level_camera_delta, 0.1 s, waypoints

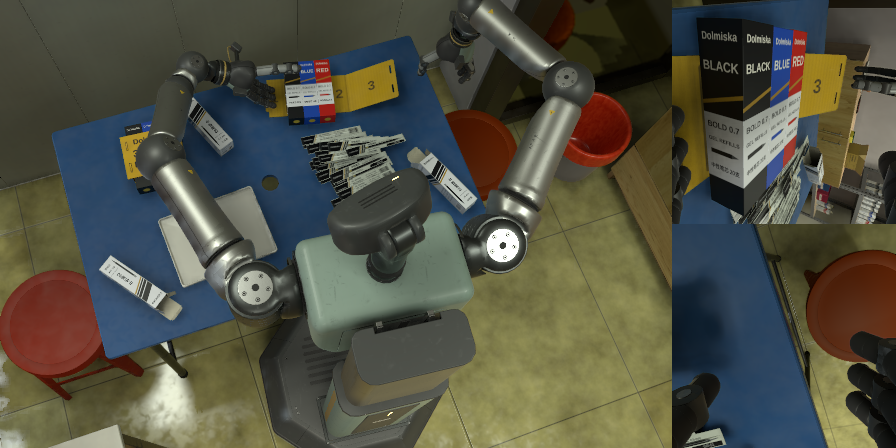R 355 1640 998, -11 99 -1, 99 11 10, 87, tips 0 -54 145, 23 52 147, 0 51 147, -23 51 147. L -52 1652 957, 90 44 10, 43 -90 4, 126, tips 0 75 145, 23 -74 147, 0 -74 147, -23 -74 147. Base. Camera 1734, 5 94 33, 100 -5 0

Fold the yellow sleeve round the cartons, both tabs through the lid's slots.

R500540499501500497499t500500500i500500500m500499499r500500500 L500500500500500500500t500500500i500501500m500499500r500499500 B500500500
